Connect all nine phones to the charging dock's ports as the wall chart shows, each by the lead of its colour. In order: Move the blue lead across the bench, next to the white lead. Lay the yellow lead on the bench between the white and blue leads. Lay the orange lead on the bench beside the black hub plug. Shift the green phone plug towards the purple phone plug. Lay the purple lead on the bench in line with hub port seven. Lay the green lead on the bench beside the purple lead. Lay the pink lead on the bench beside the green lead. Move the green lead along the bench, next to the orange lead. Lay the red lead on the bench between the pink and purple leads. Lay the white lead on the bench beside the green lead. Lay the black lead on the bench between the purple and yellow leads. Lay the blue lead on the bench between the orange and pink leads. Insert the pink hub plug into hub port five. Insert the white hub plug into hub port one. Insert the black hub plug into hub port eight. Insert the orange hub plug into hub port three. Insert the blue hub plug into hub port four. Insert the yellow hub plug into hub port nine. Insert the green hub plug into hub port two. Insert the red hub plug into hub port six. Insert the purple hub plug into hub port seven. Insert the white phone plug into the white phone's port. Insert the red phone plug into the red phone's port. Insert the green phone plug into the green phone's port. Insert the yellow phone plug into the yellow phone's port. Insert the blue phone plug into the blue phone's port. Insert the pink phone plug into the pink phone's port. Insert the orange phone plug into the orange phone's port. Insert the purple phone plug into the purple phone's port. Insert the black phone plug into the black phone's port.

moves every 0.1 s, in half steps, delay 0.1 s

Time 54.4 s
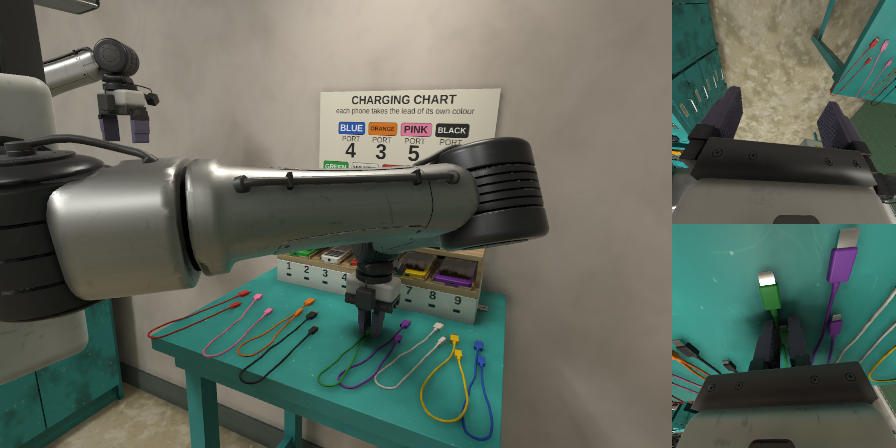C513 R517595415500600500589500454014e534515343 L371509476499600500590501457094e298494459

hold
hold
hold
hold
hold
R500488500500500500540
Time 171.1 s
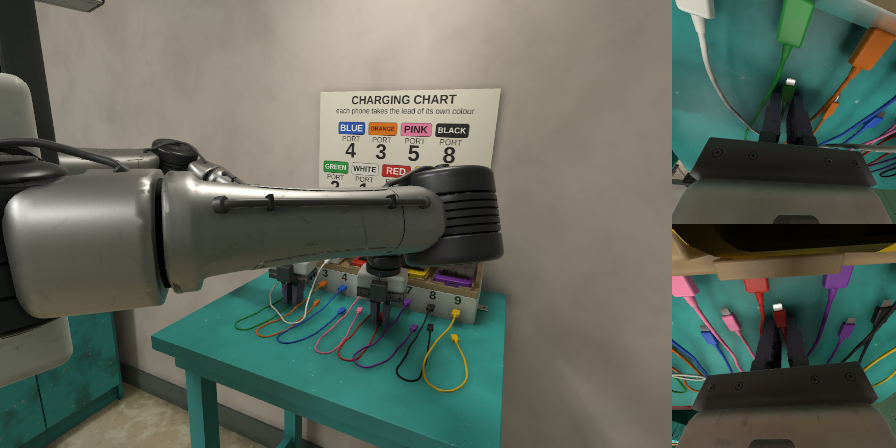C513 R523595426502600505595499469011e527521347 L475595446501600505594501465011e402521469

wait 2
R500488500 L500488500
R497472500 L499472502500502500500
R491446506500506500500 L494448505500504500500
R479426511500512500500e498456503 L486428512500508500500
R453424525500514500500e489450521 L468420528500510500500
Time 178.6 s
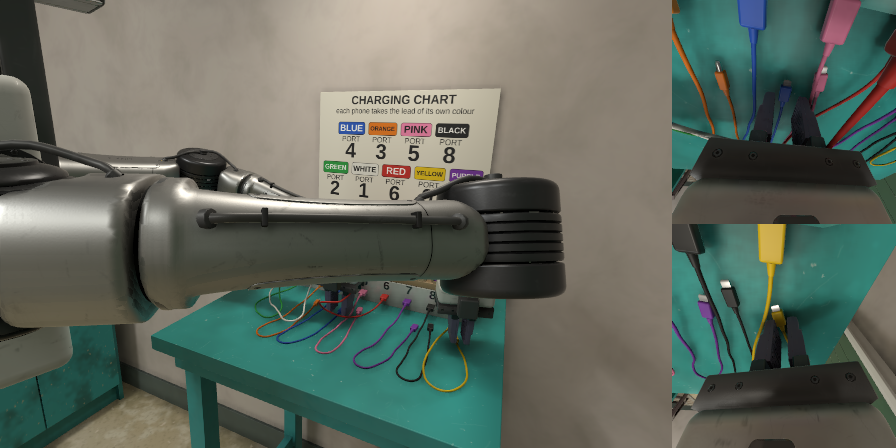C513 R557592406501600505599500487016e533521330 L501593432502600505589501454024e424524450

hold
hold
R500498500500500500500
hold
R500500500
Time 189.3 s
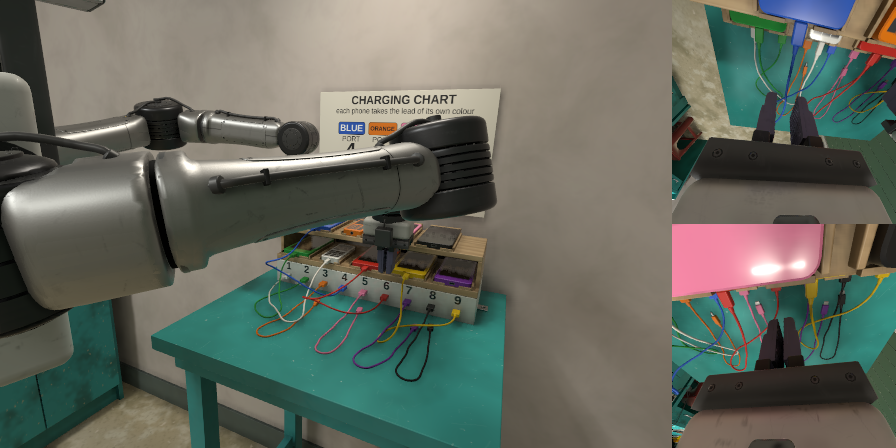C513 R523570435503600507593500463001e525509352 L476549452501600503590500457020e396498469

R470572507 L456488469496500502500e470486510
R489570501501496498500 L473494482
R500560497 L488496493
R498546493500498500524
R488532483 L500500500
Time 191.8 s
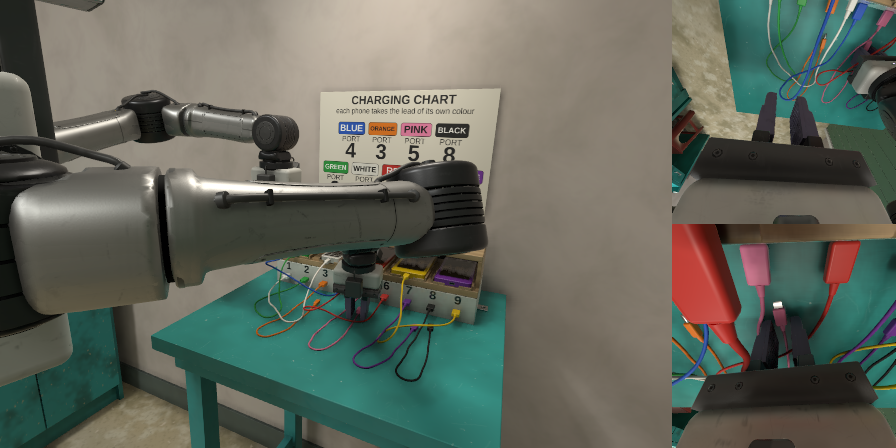C513 R511595431503600508596500472019e525520352 L466547444500600500590500457020e389494472

R500500500500500500491
R500500500500500500488
hold
hold
hold
R500488500
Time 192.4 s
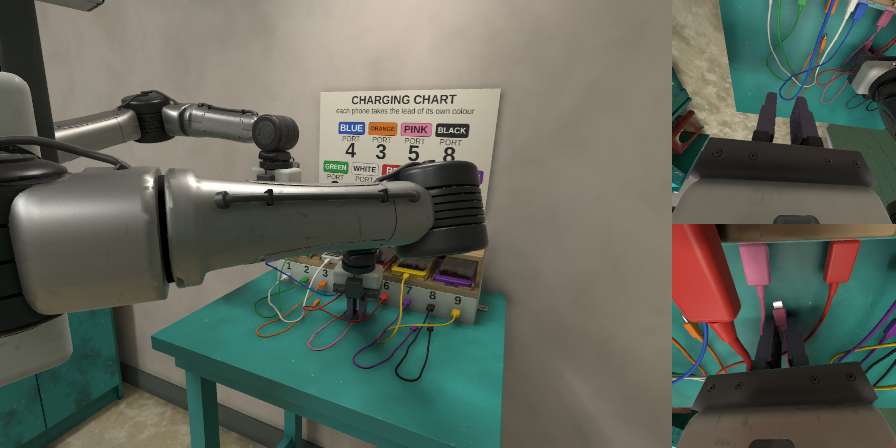C513 R511595431503600508596500472011e525520352 L466547444500600500590500457020e389494472

R500470500500502500500
R500442500500506500500
R502418501500508500500
R506400502500512500500e503446487
R515392504500514500500e499440492
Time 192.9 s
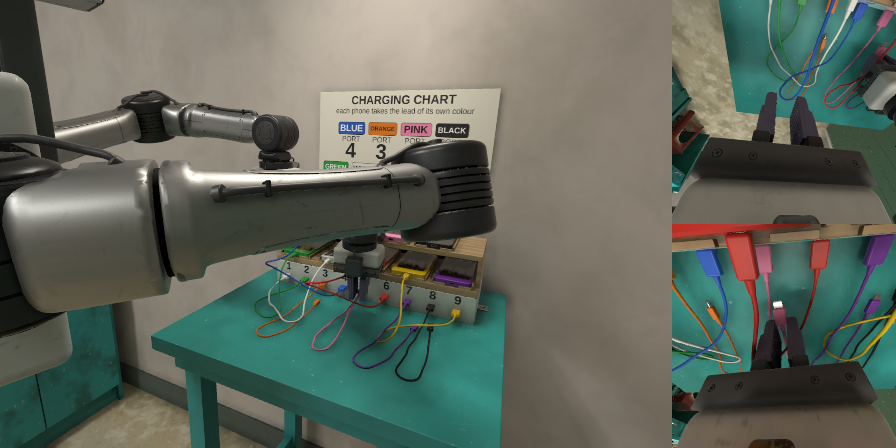C513 R511581431503600509595500467011e526515350 L466547444500600500590500457020e389494472

R529394505499514502500e497444490
R543404510499514502500e495456496
R549436525e490476510
R544470538
R529494538
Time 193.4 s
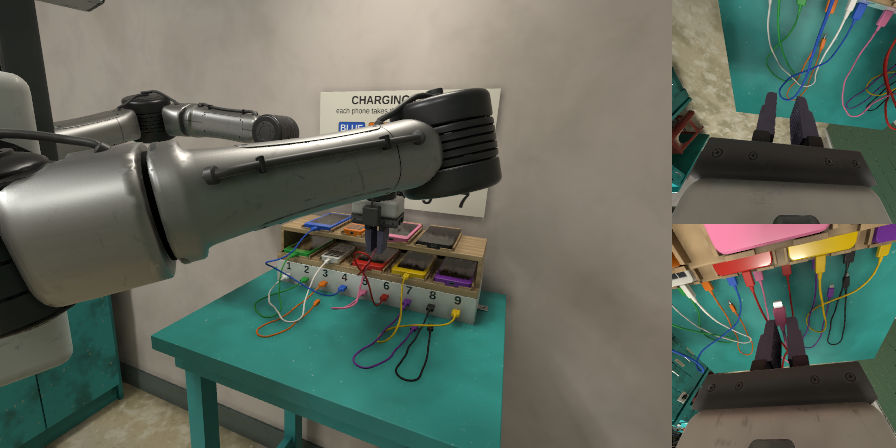C513 R521558435503600508591500458011e525502350 L466547444500600500590500457020e389494472

R515500529
R511502521501502498500
R508502516
R504500511
hold
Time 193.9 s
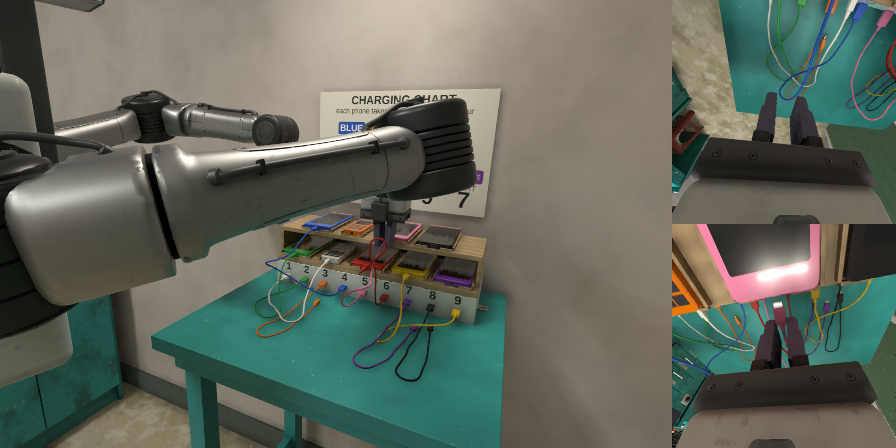C513 R525558441504600508590500457011e521504356 L466547444500600500590500457020e389495472

R500500500
hold
hold
hold
R503502502
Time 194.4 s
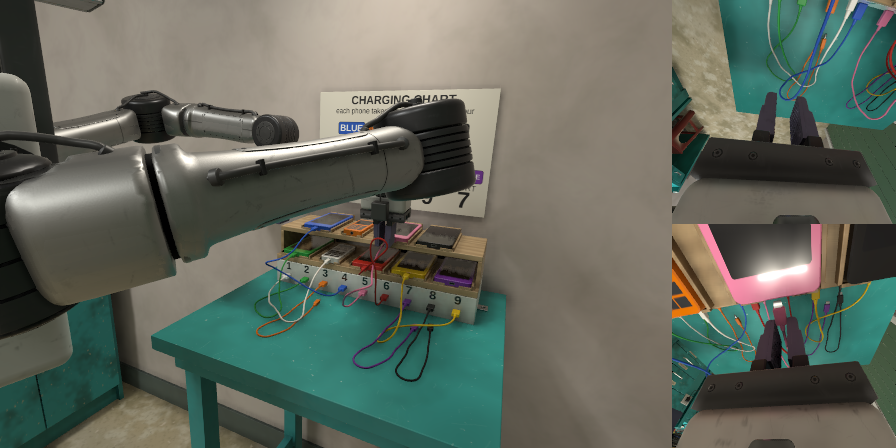C513 R525558442504600508590500457011e521504357 L466547444500600500590500457020e389495472

R506502505
R507500510
R507498513
R508498516
R510496520
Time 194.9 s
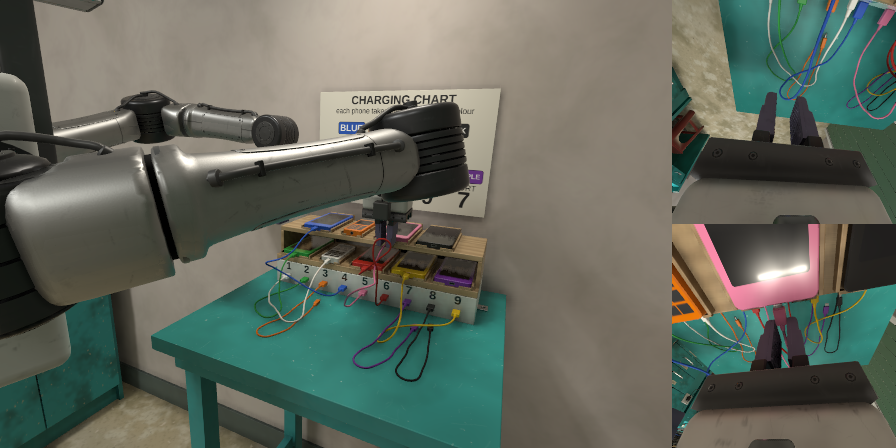C513 R526558443503600507590500457011e520505358 L466547444500600500590500457020e389495472

R512496524
R513496523
R510496520
R509496517
R506498512
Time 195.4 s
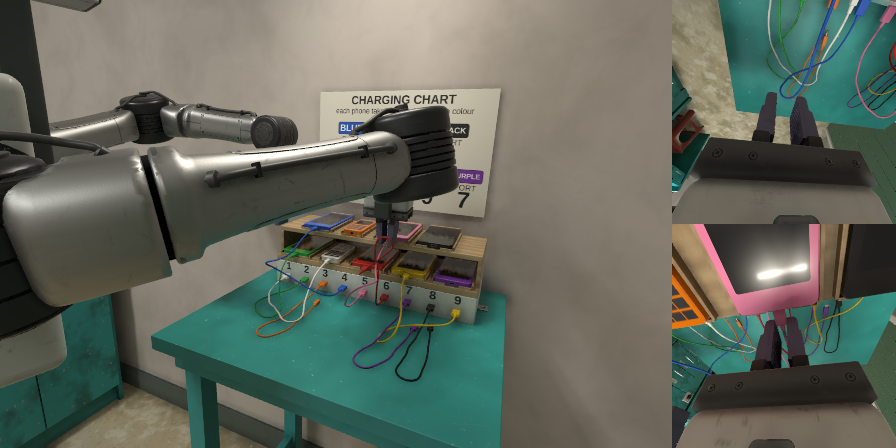C513 R526558444503600506590500457011e518505361 L465548443499600500590500457020e389495472

R504500505
R502500504
hold
hold
R500500500
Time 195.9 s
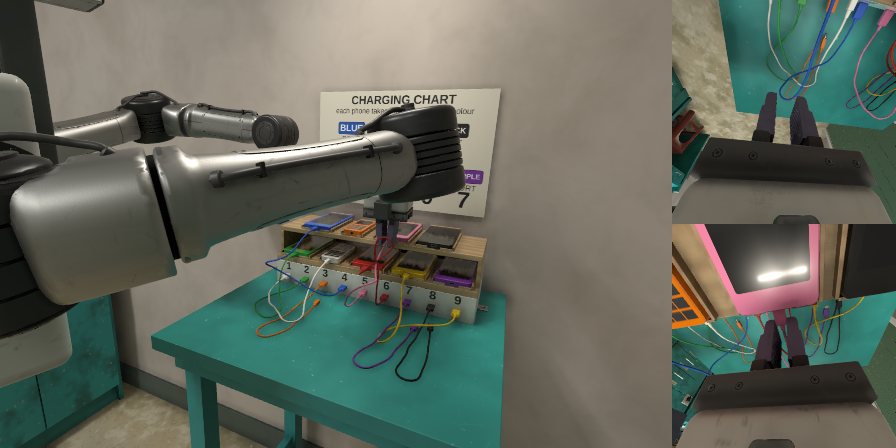C513 R526558444504600507590500457011e520505360 L466547444500600500590500457020e389495472

R496500495
R498500493
hold
R498500496
hold
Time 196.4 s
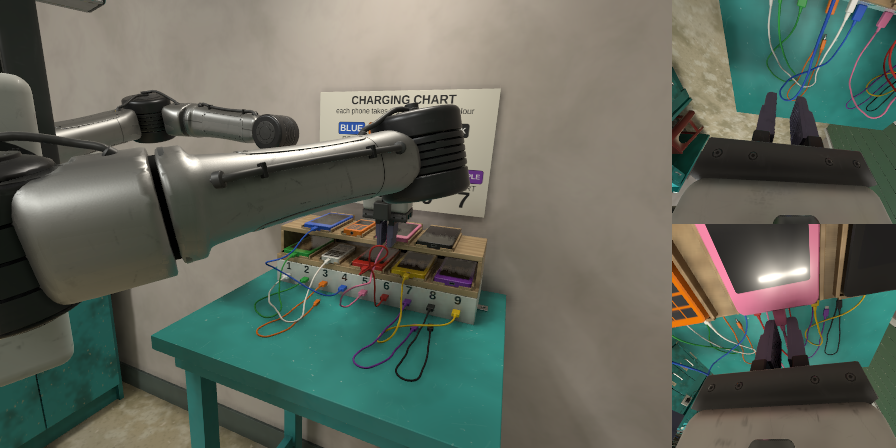C513 R526558444504600508590500457011e520505358 L466547445500600500590500457020e389495472

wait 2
R500500500
R502500504497500500510
R502500504500500500509
hold
R502500501
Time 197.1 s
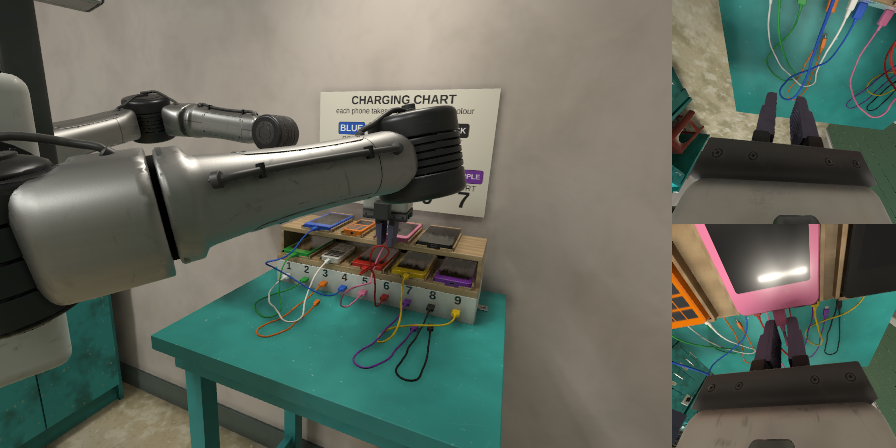C513 R526558444504600508590500457016e520505359 L466547444500600500590500457020e389495472

hold
hold
hold
hold
R498488496e500484497 L510502500
R497478488500500500480 L524506501500500500480
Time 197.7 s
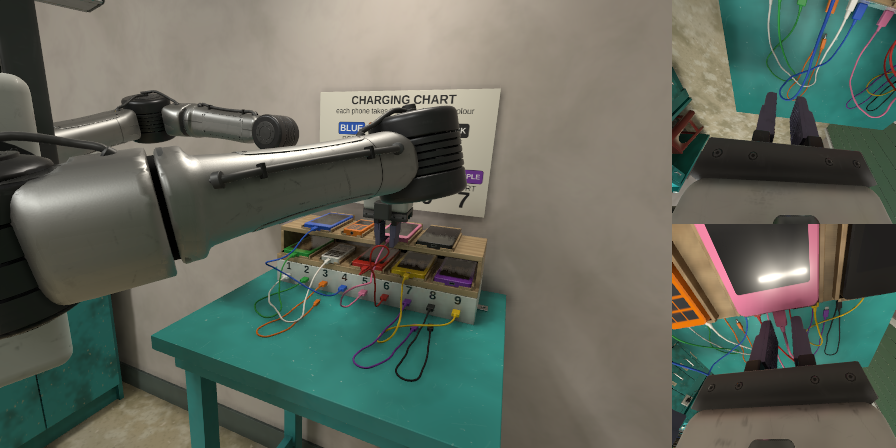C513 R526558444504600508590500457020e520506359 L466547444500600500590500457020e389495472

R509470472 L546510502500498500500
R525472454497502500500 L566514503503498500500
R542484442497504500500 L584518502504496498500
R553504437499504502500 L595522505505496496500
R554532443498504503500 L594532506505496496500
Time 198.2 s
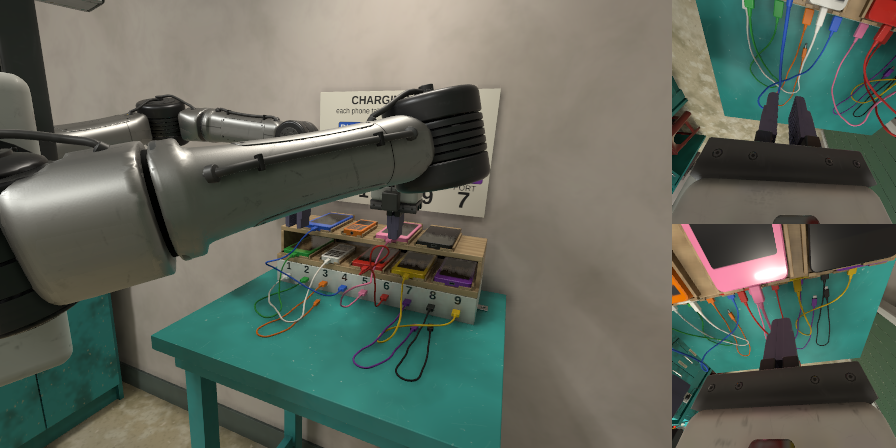C513 R531552436504600507590499456000e524501351 L480550445500600501591501459012e401498466

R544554456496504502500e517522468 L583546503507494498500
R528576473497504500500e511530483 L550568503507494498500
R515588484497504500500e508540493 L520590503508496496500e521542489
R504596491499504502500e503546502 L502602504505496496500e510544500
R500592497 L496600502504496498500
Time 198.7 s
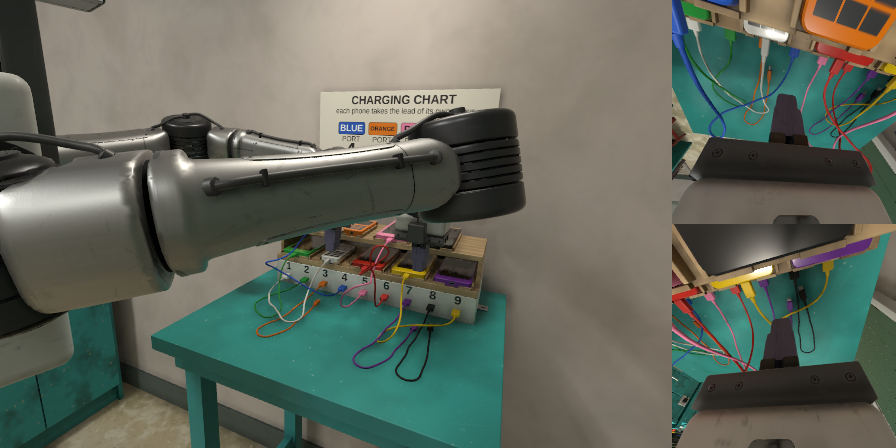C513 R541567425503600505588500453000e528509343 L497565446501600507593501463000e416507457

R500582500500502500500 L487588507
R500570497500502500524 L476574512
R495556494500500500500 L474558511
R493542487 L480544500501500498521
R491528478 L485532486
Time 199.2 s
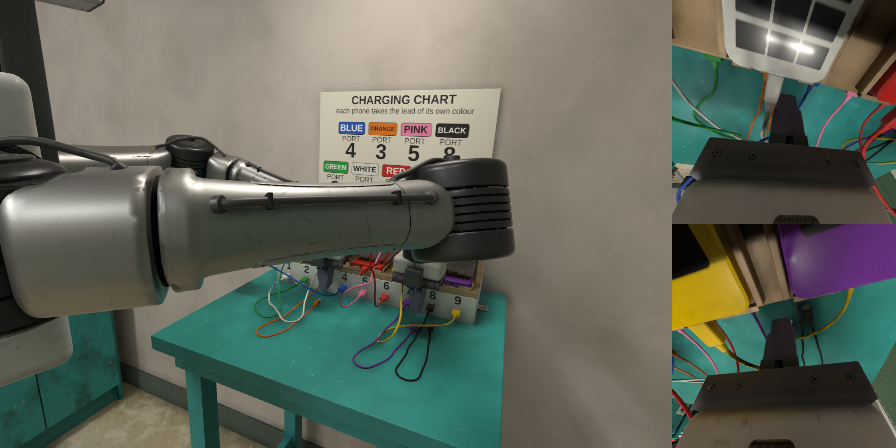C513 R540588424502600504587500451000e528519344 L492587448502600508593501464000e415518459

R489518471e509496479 L487522475
R483510469 L485512471e499496502
R483504469 L483506469e499492502
R487500475 L488502476e499492502
R492500481 L492502481
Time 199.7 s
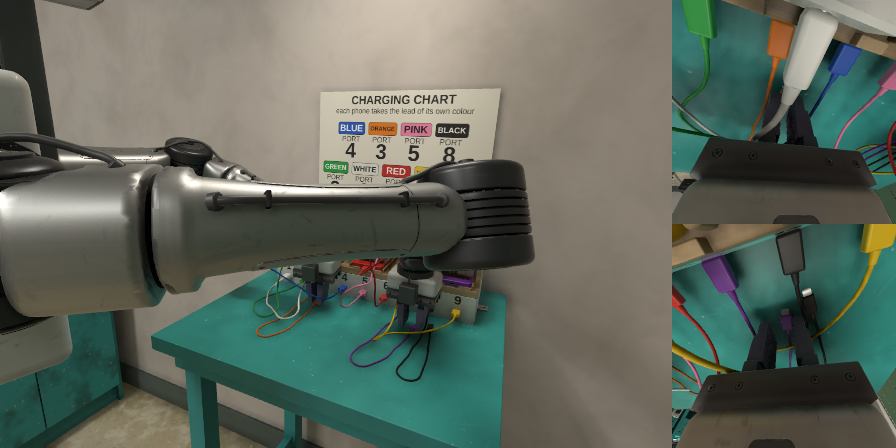C513 R537592417503600505587500451024e530519338 L489592442503600509593501464016e413519460

R494500491
R498500496
hold
hold
hold
hold
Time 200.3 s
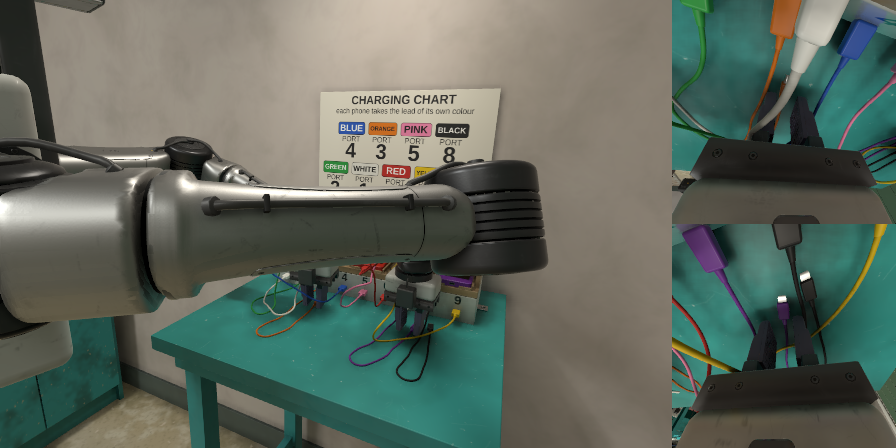C513 R536592415502600505587500451024e531519336 L488592440503600509593501464021e413519460

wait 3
R503504502500506500500 L496504499496500502500
R506508505500512500500 L494508501493500502500
R505512504500512500500 L494512501
R502512501500508500500 L497512500497500500500
R501508498 L498510499
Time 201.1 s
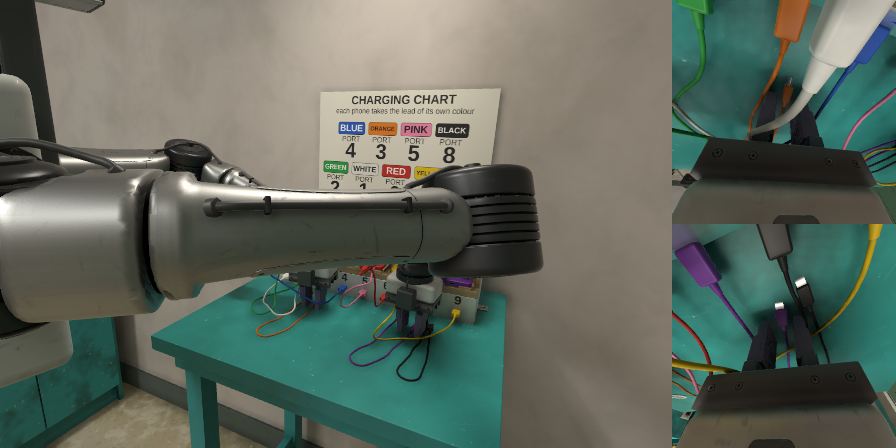C513 R537594415503600504584500445024e531520337 L487594440502600506593501464021e413520461

R500504500500502500500
hold
R498502499500500500490 L498500499500500500479
R498500499500500500490
R500500500500500500490
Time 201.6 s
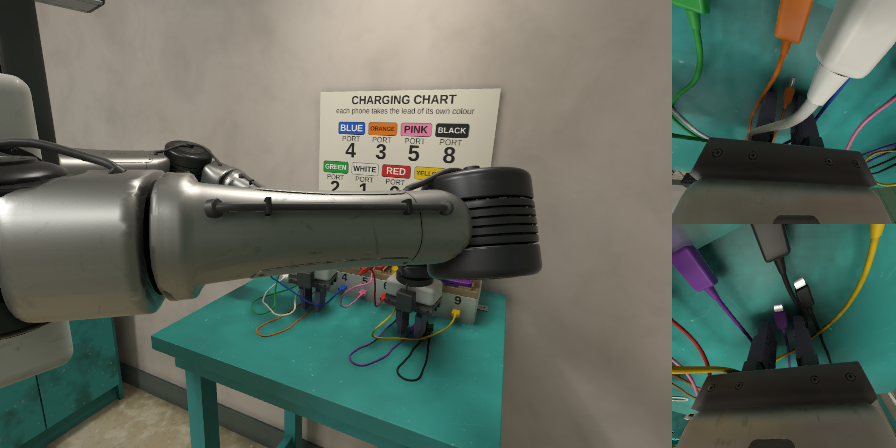C513 R537595415503600504583500444024e531520337 L487595440501600505593501464021e413521461

hold
R500500500500500500492
R500500500500500500493
R500500500500500500493
R500500500500500500494
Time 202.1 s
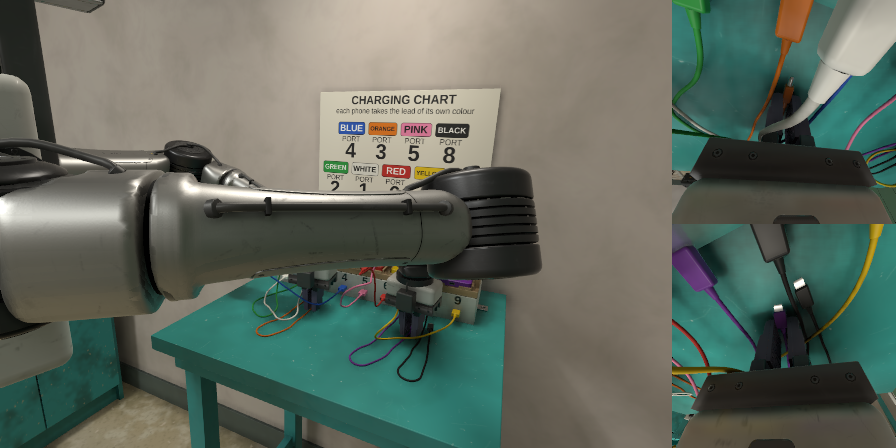C513 R537595415503600504583500444012e531520337 L487595440501600505593501465008e413521461

R498500499500500500494
R498500499500500500494
R500500500
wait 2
R500492500 L500490500
R500480500 L500474500
R506464499500498500500 L500448500500502500500
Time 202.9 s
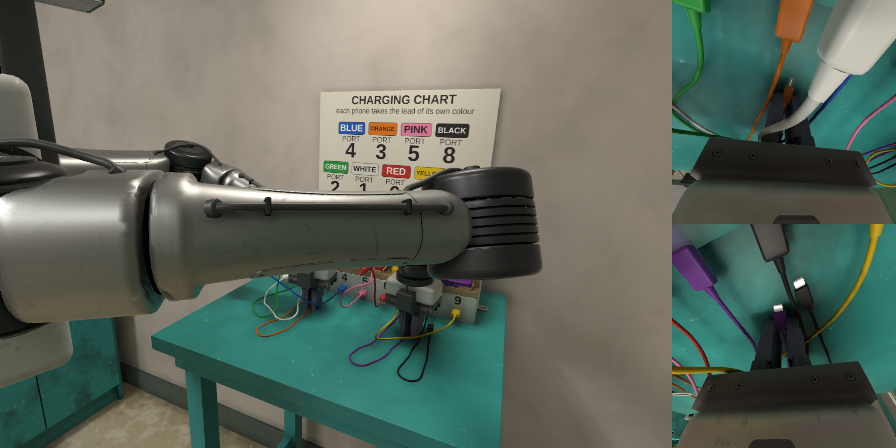C513 R537594415503600504583500444011e531520337 L486594440501600505593501464008e412521461

R511454499500494500500 L500426500500504500500
R521446496500490500500 L503408500500506500500e493442502
R529442495500488500500 L503400500499506502500
R545444494500486500500 L507394500499506502500
R555452494500486500500 L515400504500506500500
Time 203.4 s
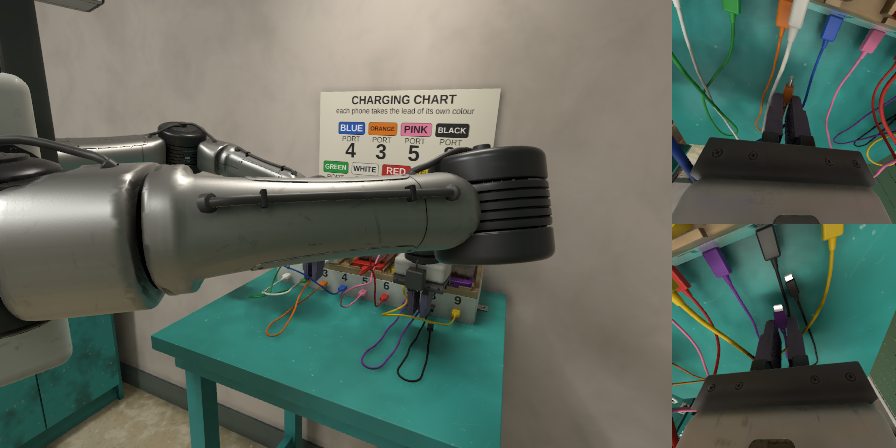C513 R541582415503600505587500450011e532515334 L487574440502600505592500461008e410509462

R554472506500490500500 L543424513500506500500
R543490520498494499500e491498531 L567456524500506500500
R531500526e489502537 L566484533
R522500524e490500530 L548500539
R513502520e491504521 L526506535
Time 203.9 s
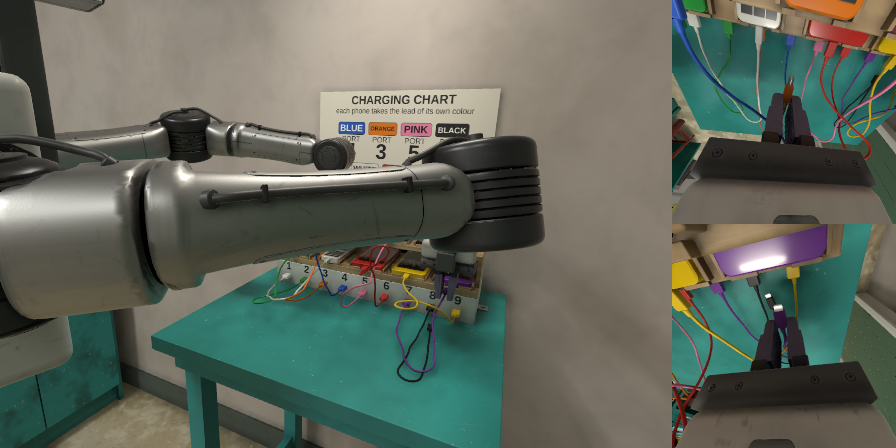C513 R553575417502600504590500457011e530513338 L498557444502600504590501456008e417504456

R508500516 L513504525
R506500515 L510502520
R506500512 L508502516
R504500508 L506500509
hold
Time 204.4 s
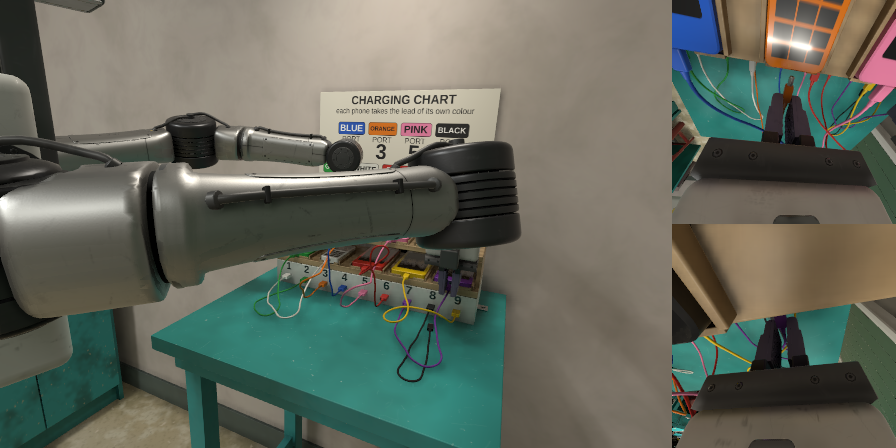C513 R555575422502600504590500457011e529515343 L503558451502600505590500457008e421506453

hold
hold
R503498502 L501500506
R504498505 L503500510
R506498509 L505500514
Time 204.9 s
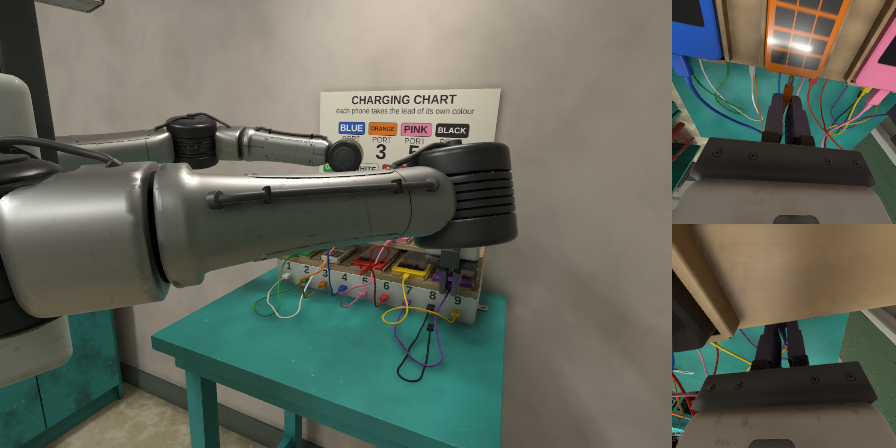C513 R556575422502600504590500457011e528515344 L503558452502600505590500456008e421507452

R507498510 L506498515
R506498512 L508498519
R506496515 L512498524
R508496519 L512496527
R510494520 L512496530
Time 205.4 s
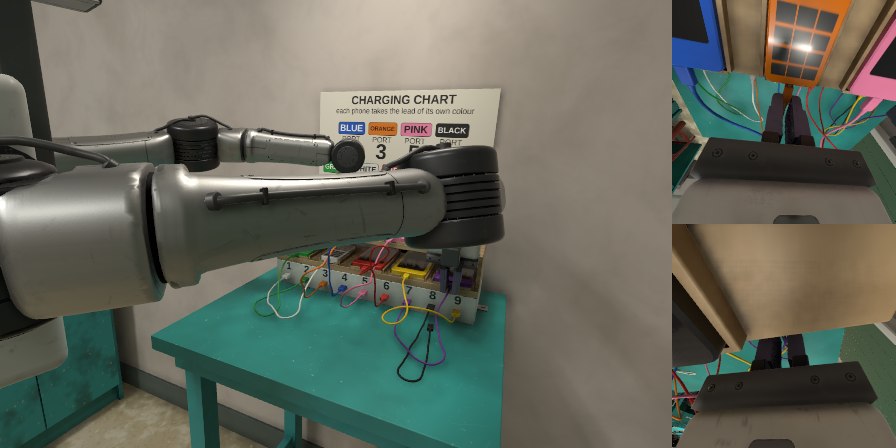C513 R556575424502600503590500457011e527515347 L504558454501600504590501457008e422507451

R511494521 L512496527
R513494523 L514494528
R511494521
R509494517504500498500 L512496527
R506496509 L507498518e495492506
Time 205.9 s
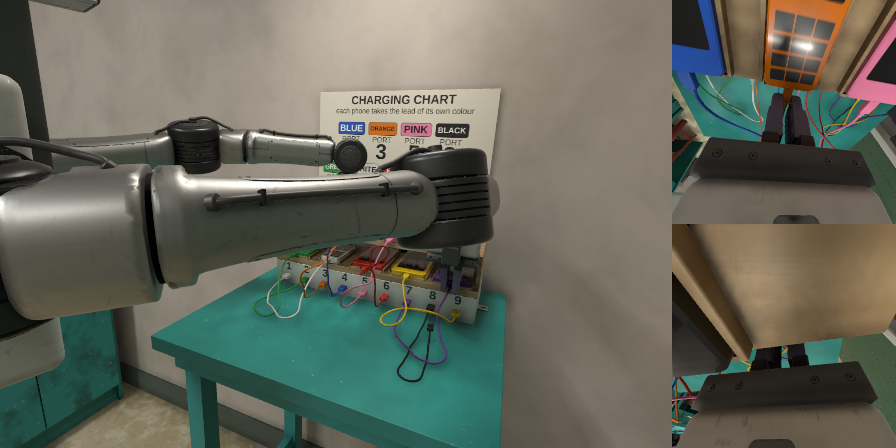C513 R557575425502600503590500457011e526516350 L505557455500600503590501456008e424508449

R502498504 L503500510
R500498503 L501500508
hold
hold
hold
hold
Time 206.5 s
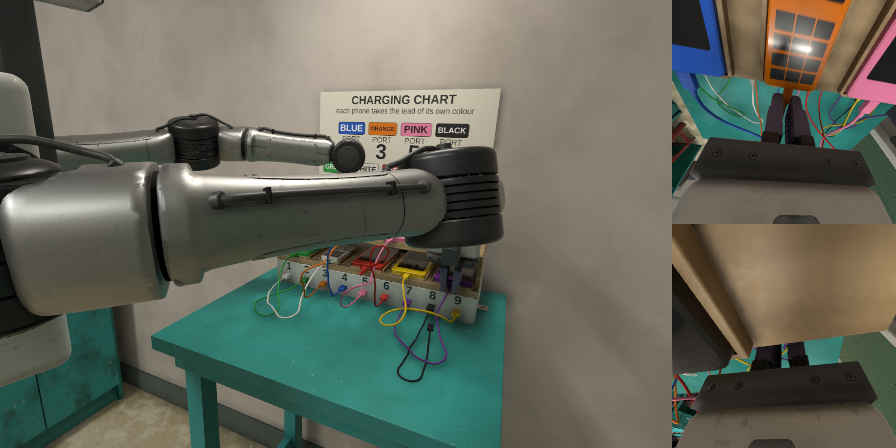C513 R557575425502600504590500457011e527516348 L505558455502600504590500456008e422507451

R501498498 L500502503
R499500494 L498502496
R499500494 L496502495
hold
hold
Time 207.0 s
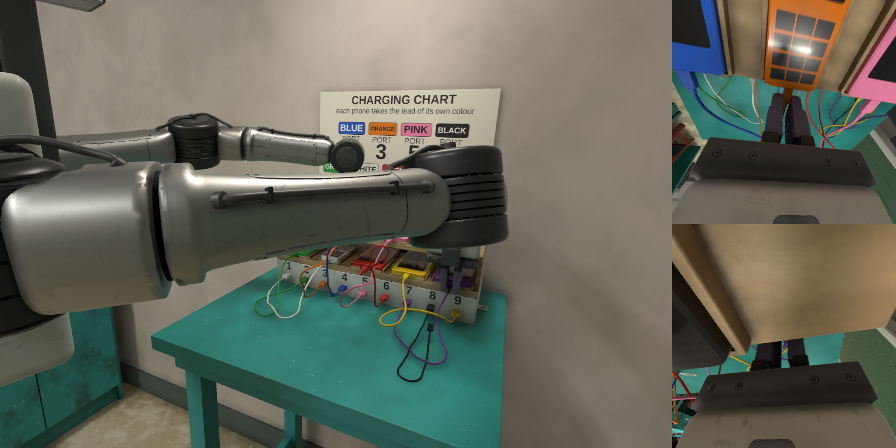C513 R557575425503600505590500457011e527516347 L504558455502600505590500456008e422507452

R500500500 L500500503
R502500504500500500510 L502500504499500502510
R502500504500500500509 L504500505500500500509
R502498504
hold
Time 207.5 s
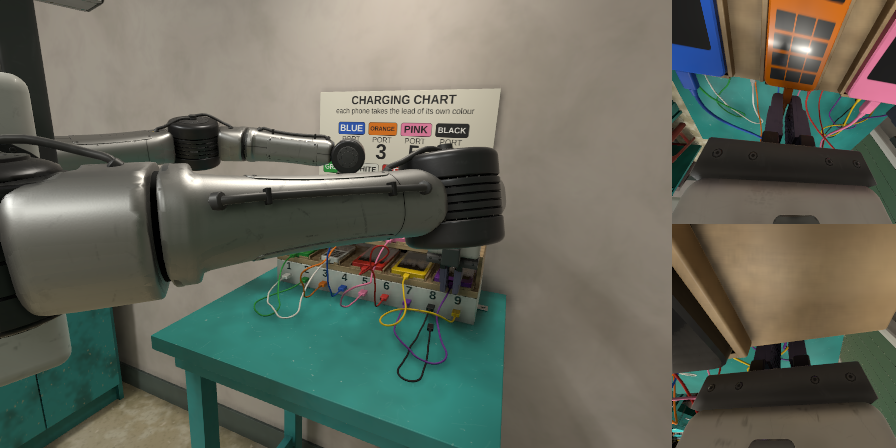C513 R557575425503600505590500457017e527516347 L504558455502600505590501456008e422507451

hold
hold
hold
hold
hold
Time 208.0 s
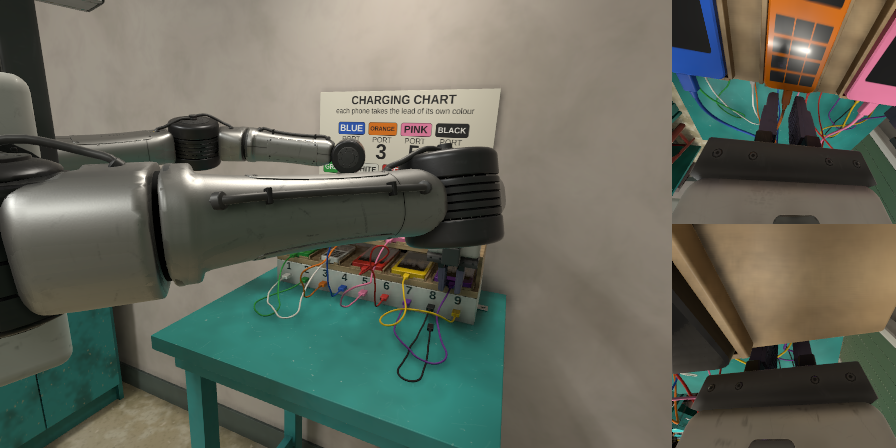C513 R557575425503600505590500457020e527516348 L505558455502600505590500456017e422507451

R498492496 L498490496
R493482490500498500480 L494478488
R481472483500494500500 L488462473499500502500
R469476481503490500500 L480452457
R469514484504486498500e510494470 L467454437496500502500e476460515
R476560489503484500500e508518483 L461464420e475460513
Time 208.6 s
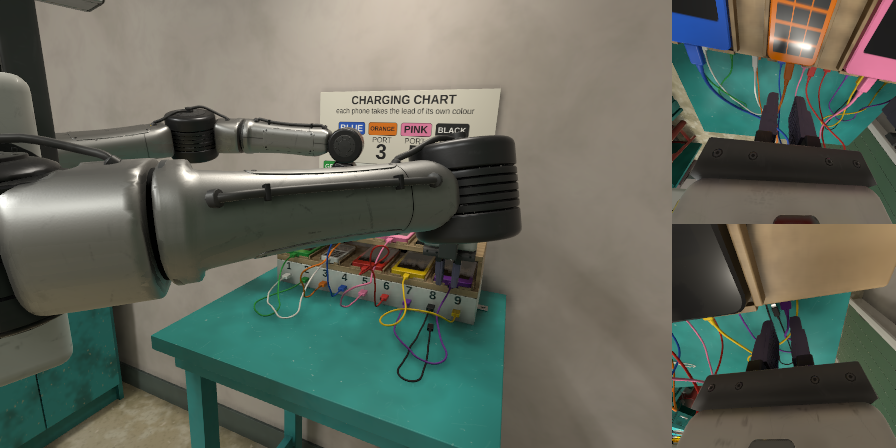C513 R553570422503600506592500461013e529513342 L502551450501600504590501456017e420502452

R488580493502486501500e504534495 L455474410496498502500e479468511
R495574496503492500500 L457478409496498502500e485474506
R501558496501496498500 L460480417496500502500e488476503
R498544493500498500524 L465484428496500502500
R487532485 L475488448
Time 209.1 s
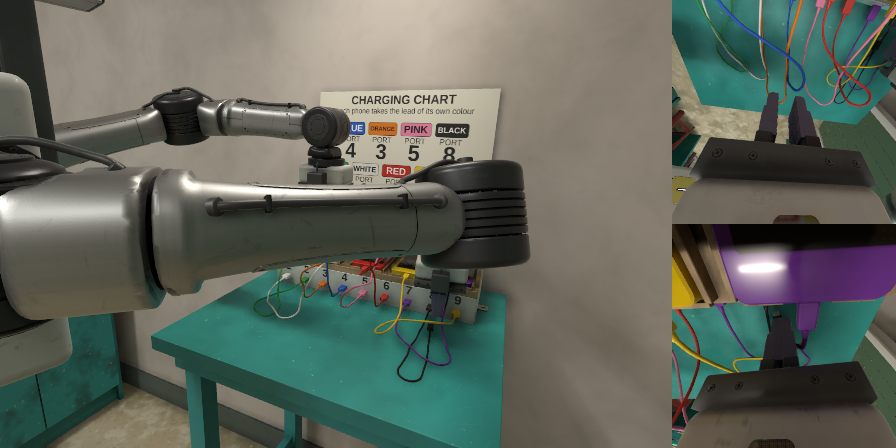C513 R550587420503600508595500470000e530519340 L492543428501600502590500457017e415494455

R477524477 L484494468
R478514476 L495498484499500502500
R485504481
R490500490 L500500500
hold
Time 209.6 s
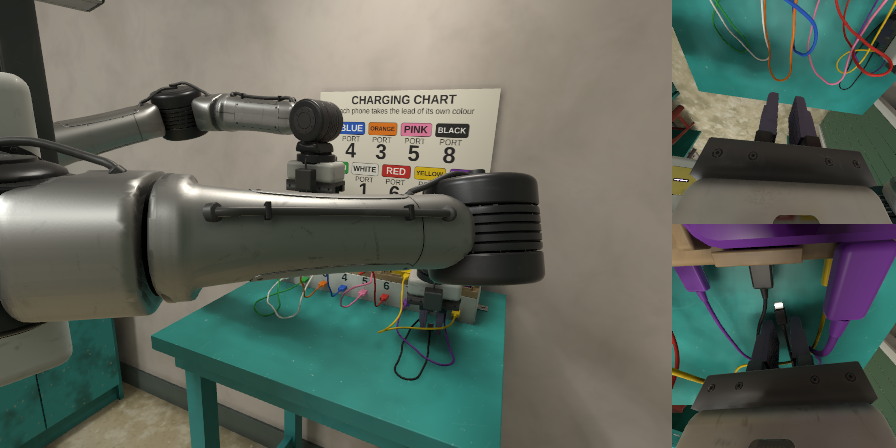C513 R546592415503600508595500470022e531521335 L488541420500600501590500457017e414492455

hold
hold
hold
hold
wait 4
R501504498
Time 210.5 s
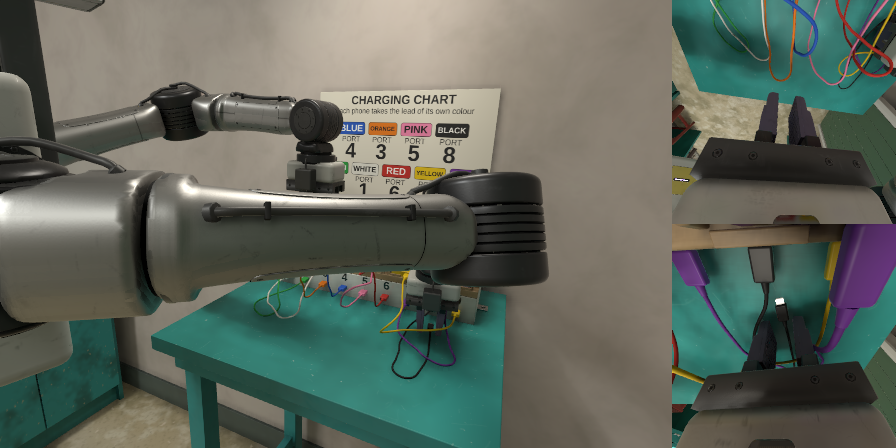C513 R545592415503600508595500470024e531521335 L488541420500600500590501457017e414492455

R503508500500502500500
R503512500
R502512501500502500500
hold
hold
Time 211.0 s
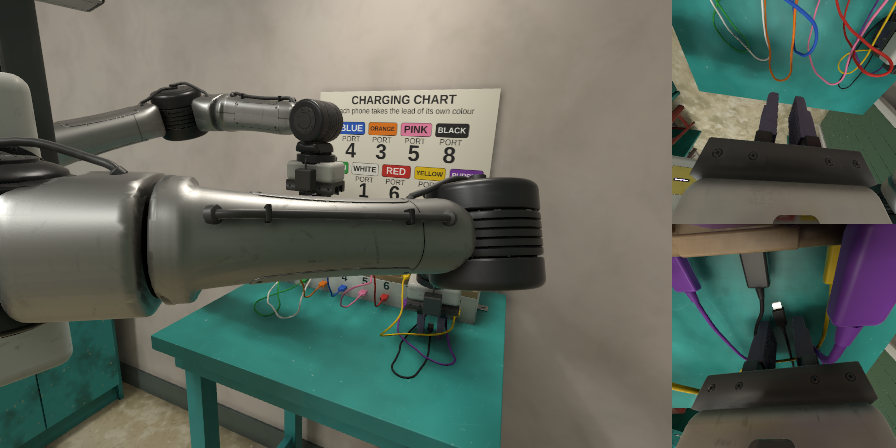C513 R546595415503600508595500469024e531522335 L488541420500600500590501457017e414492455

R500500500500500500476
hold
hold
hold
hold
hold
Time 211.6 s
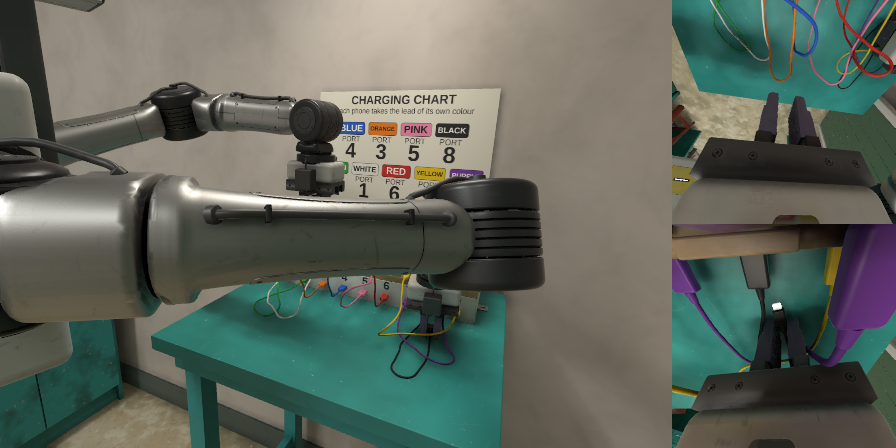C513 R546595415503600508595500469012e531522335 L488541420500600500590501457017e414492455

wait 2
R500488500
R500470500
R500442500500504500500
R500418500500508500500e503456490
R499400504500510500500e500446493
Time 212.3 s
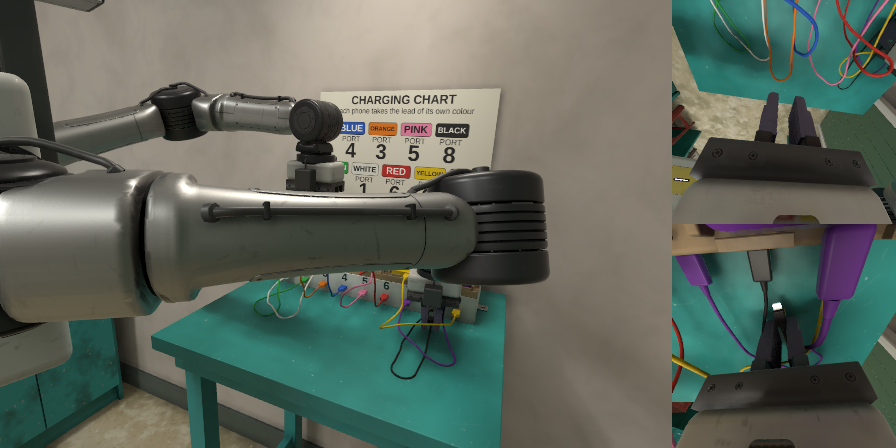C513 R546588415503600508595500468011e532519334 L488541420500600500590501457017e414492455

R494394511500512500500e497446500
R487396523500512500500e492450514
R485402536500512500500e487452527
R494436548
R506470555
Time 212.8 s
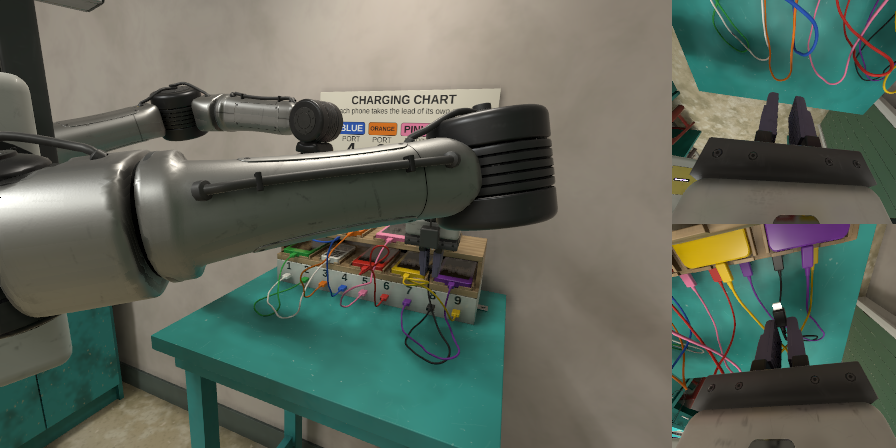C513 R544562420504600508591500458011e530506336 L488541420500600500590501457017e414492455

R510494546
R510500533
R510502520
R508500516
R506500509
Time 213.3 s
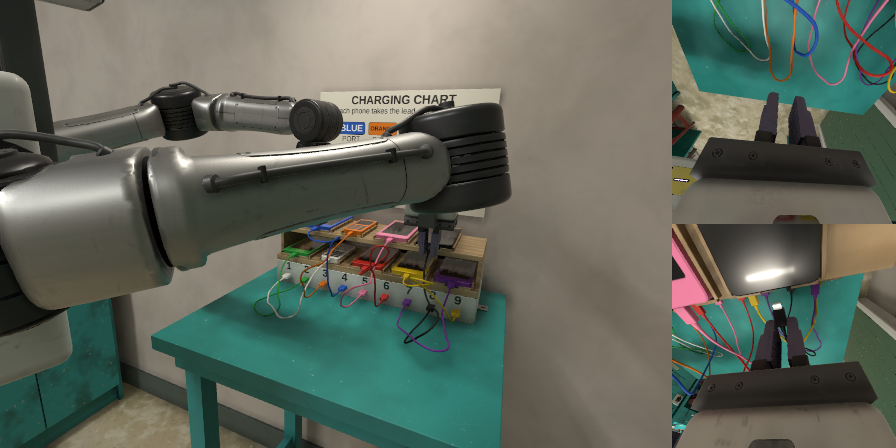C513 R546558430504600508590500457011e526506347 L488541420500600500590501457017e414492455

hold
hold
hold
hold
R504500505
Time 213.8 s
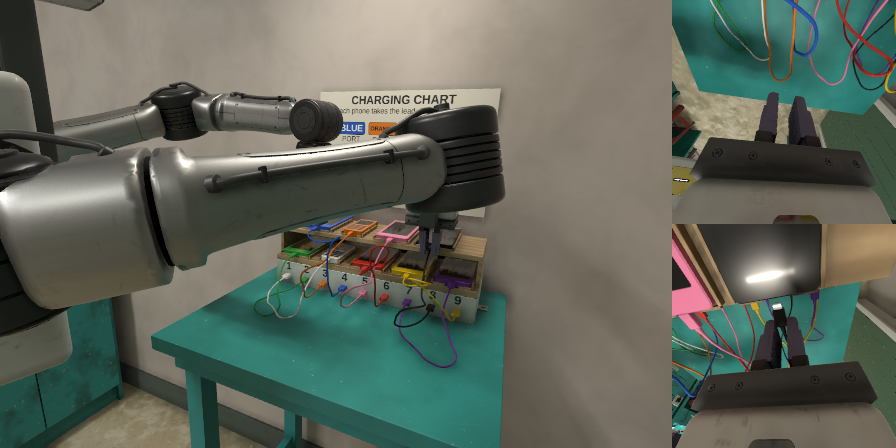C513 R546558431504600508590500457011e526506348 L488541420500600500590501457017e414492455

R507500508
R507500510
R507498513
R506498515
R507496518
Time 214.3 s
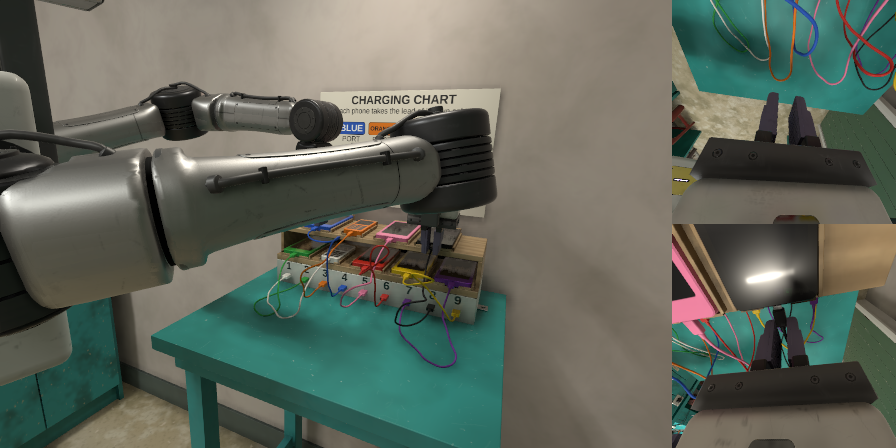C513 R548558433504600507590500457011e525507351 L488541420500600500590501457017e414492455

R510496523
R512496524
hold
R508496516
R506498509
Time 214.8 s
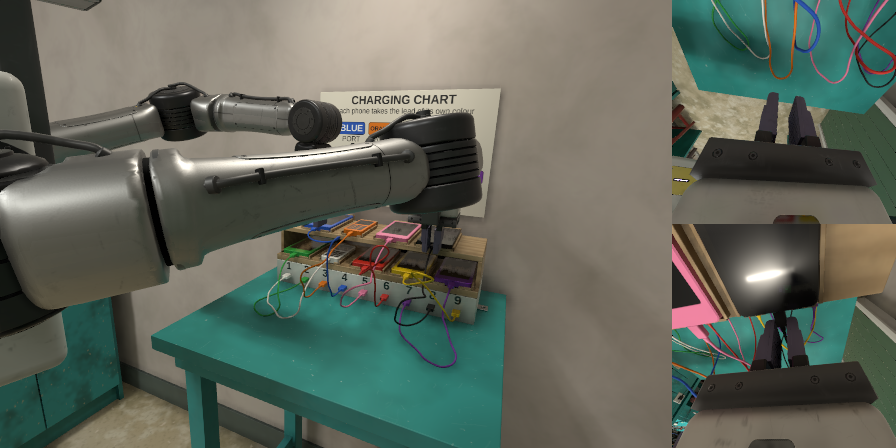C513 R548558434503600506590500457011e523507354 L487542419499600500590501457017e414492455

R502500504
R500500503
hold
R502498504
hold
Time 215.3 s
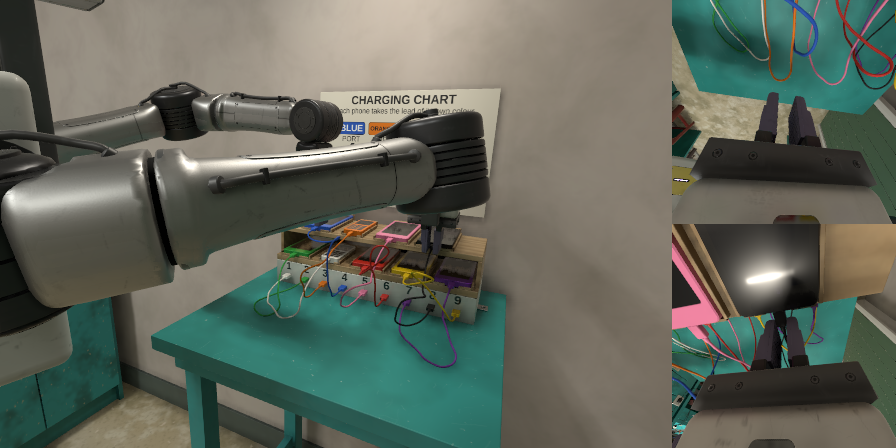C513 R548558434504600507590500457011e524507352 L488541420500600500590500457017e414492455

R500498503
R500500500
R498500496
R498500493
R498500496
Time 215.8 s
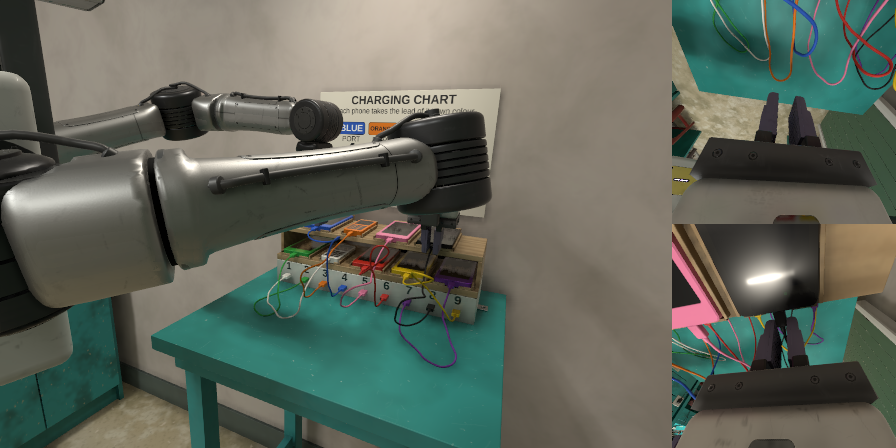C513 R548558434504600508590500457011e524507352 L488541420500600500590501457017e414492455

hold
hold
R502500501
R502500504499500502510
R502500504500500500509
